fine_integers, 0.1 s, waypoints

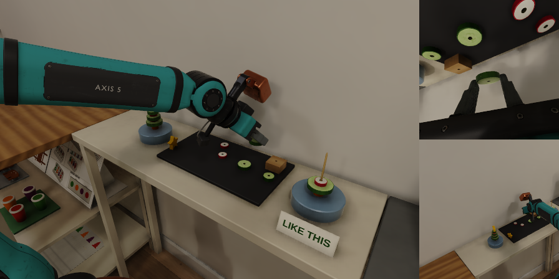R 525 -252 82, 64 -35 -69, 48 88 1, 39. Camera -76 -454 429, 76 43 -49, 48 -87 -3
52510,-25246,8225,5842,22648,-2438,3940

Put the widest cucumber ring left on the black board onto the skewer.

48660,-32310,12868,7684,22216,-3322,2964
